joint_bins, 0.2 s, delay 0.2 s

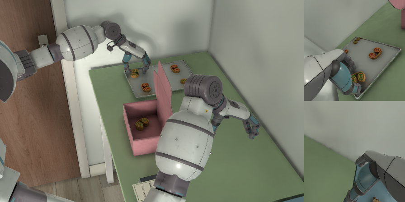R joints 70 14 -41 97 23 -101 43, 788 1 266, 0 0 -100, 100 -1 0, 119, tips 21 -14 152, 30 130 154, 6 130 155. L joints 17 54 16 78 68 -64 -31, 598 742 29, 1 3 -100, -99 16 0, 56, tips 21 -20 153, 30 -96 155, 6 -97 154. Torso joints 533. Base. Camera 361 -823 1154, 15 75 -64, 98 -19 1

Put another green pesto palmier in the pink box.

128 128 128 127 128 128 128 255 128 128 128 128 128 128 128 128 128 129 128 127 127 128 128 127 119 128 128 128 128 128 128 128 128 128 128 128 128 128
